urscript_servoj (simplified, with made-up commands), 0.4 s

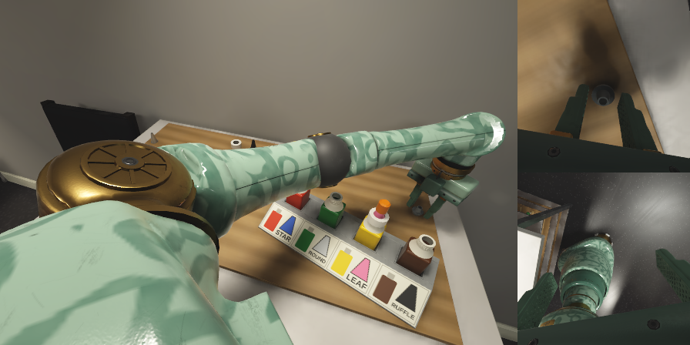R joints 144 70 -113 123 -109 123 -158, 366 -319 267, 0 1 -100, -22 -98 -1, 110. L joints 75 18 -51 48 93 -119 68, 635 243 37, 0 1 -100, 13 -99 -1, 33. Torso joints 314. Base. Head 63 42. Camera 113 75 496, 33 66 -67, 89 -45 0
right: servoj([2.5082, 1.2233, -1.9722, 2.1483, -1.8954, 2.1383, -2.7532])
right: rq_move(0)
left: servoj([1.3115, 0.3172, -0.8960, 0.8349, 1.6222, -2.0810, 1.1852])
left: rq_move(177)
set_torso([0.314])
set_base([0.000, 0.000, 0.0000])
set_head([1.1044, 0.7320])

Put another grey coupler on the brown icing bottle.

left: servoj([1.3114, 0.3185, -0.8958, 0.8371, 1.6244, -2.0840, 1.1873])
left: rq_move(233)
